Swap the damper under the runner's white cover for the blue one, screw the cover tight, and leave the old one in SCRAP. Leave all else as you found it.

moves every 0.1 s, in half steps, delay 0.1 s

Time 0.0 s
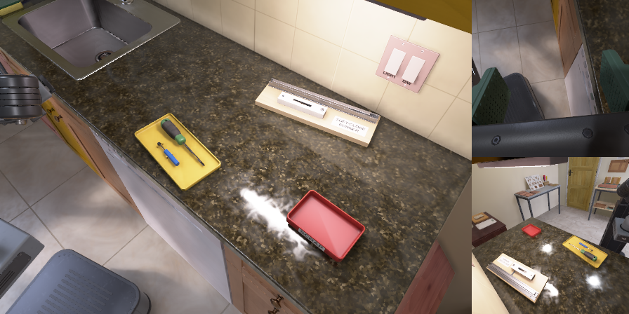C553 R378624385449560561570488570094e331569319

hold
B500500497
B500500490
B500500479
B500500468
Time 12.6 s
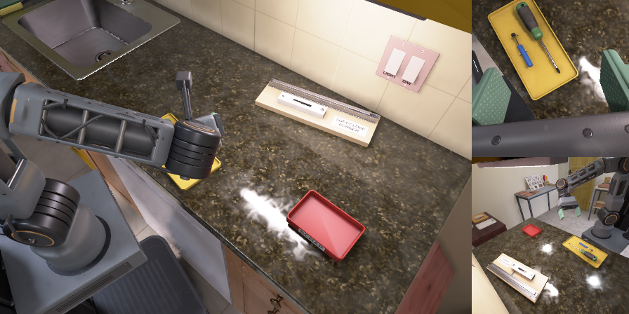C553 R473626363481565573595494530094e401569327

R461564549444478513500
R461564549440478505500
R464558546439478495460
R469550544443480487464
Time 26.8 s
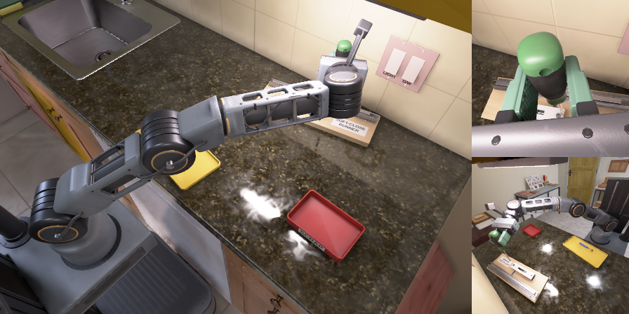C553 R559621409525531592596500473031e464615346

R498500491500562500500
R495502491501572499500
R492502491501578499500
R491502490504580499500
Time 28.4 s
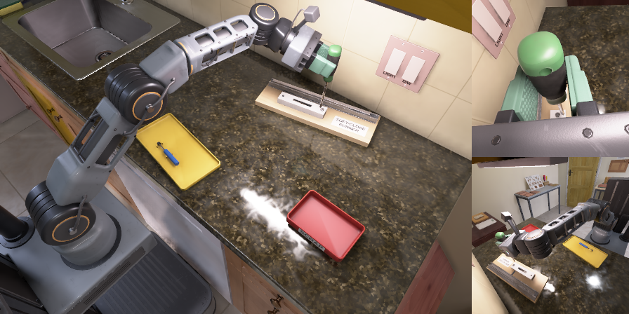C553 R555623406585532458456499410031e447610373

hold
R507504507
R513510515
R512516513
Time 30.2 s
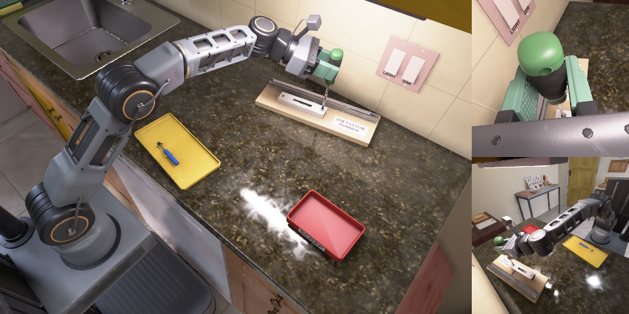C553 R558628409593530479478500402031e445603368

R503510506497430503500
R500510506497430503500
R500510506496428501500
R497510505496428501500
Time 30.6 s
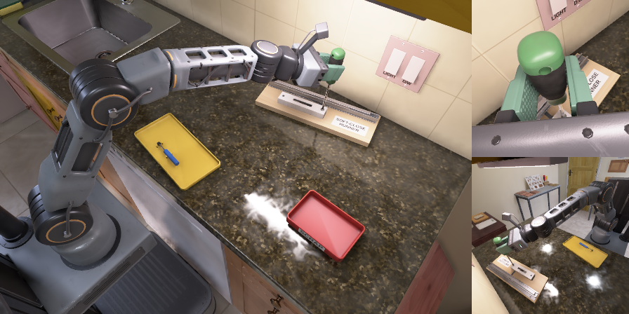C553 R559628410590531529531500405031e441595356

R496510504497430500500
R494510503496430498500
R494508503496430498500
R497506503497430500500
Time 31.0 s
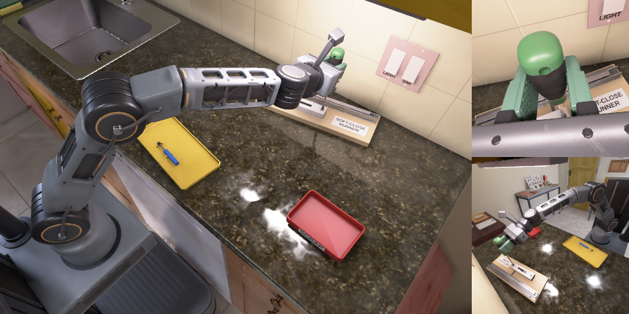C553 R557628411558531576579500439031e450600348

R497506503497438500500
R496504501497450497500
R497504500497470497500
hold
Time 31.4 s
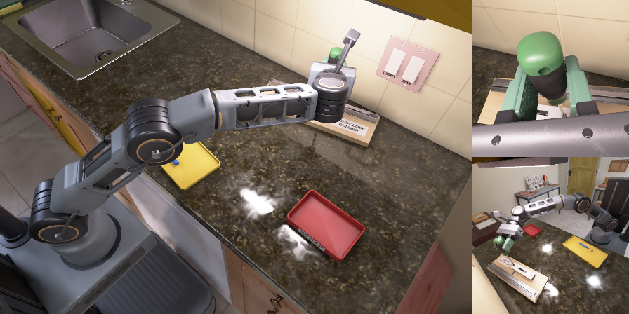C553 R556628412522532592597500477031e463614347

R501506499500498497500
hold
hold
R501498501499508499500
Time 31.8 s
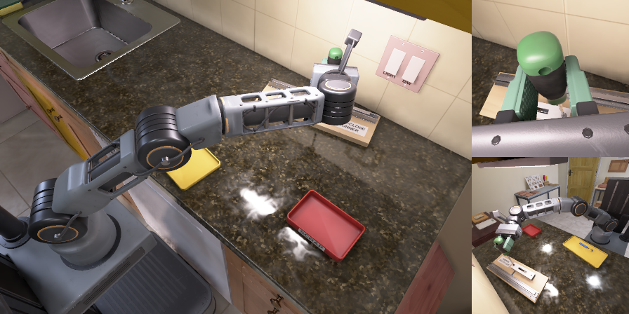C553 R556628412520531593598500479031e464615347

R501492501499518499500
R503488500499540499500
R504488499500560500500
R503492497501578499500
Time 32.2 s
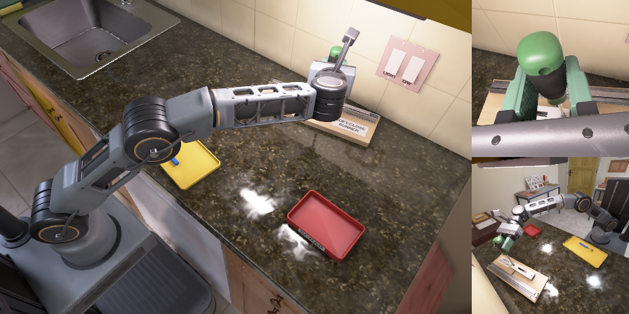C553 R557627412535531588593499463031e457606347

R503498495501592499500
R502500493503596500500
R503500492503596500500
R503502492501598501500
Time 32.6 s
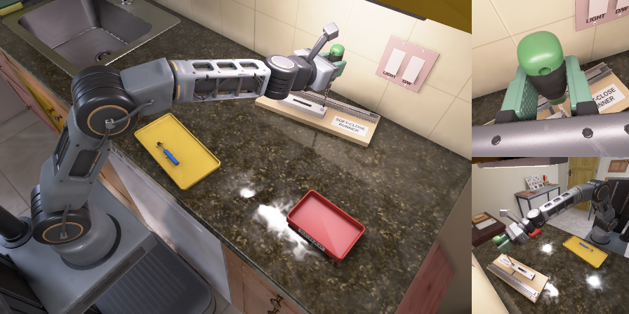C553 R558626411581530550552499415031e441594352

R502498493501598501500
R500502494501588504500
R499502496501576501500
R497504497500556500500
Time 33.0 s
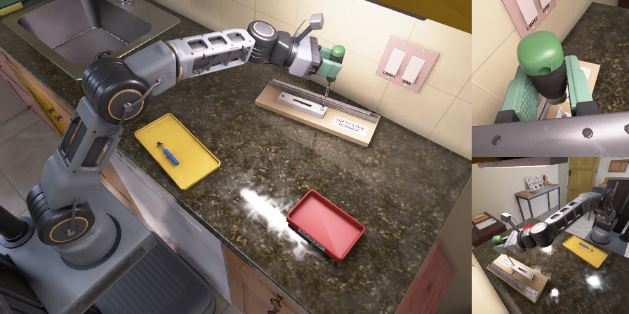C553 R558626409594531485484499401031e444602366

R496508498500534500500
R499510499500512500500
R503510500501492499500
R503508503500470500500
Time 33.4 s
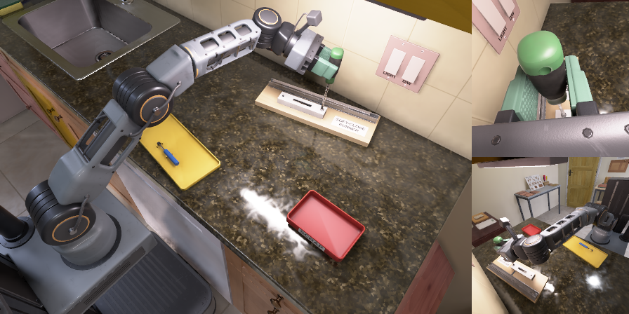C553 R558627409586531459458499409031e450614375

R501506504500450500500
R503506506500438500500
R503506506499432501500
R501508507497430503500
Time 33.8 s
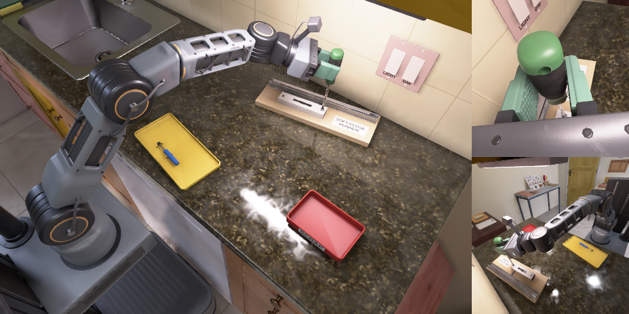C553 R558628409595530497496500400031e442598362

R501508507497428503500
R498508507497428503500
R497508505497430500500
R495508507497430500500
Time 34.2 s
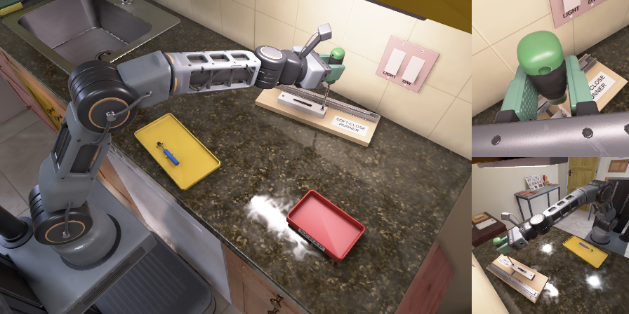C553 R558628411586531541543500410031e441594354

R496508504497430500500
R496508504497430500500
R496506504497432500500
R498506504497438500500
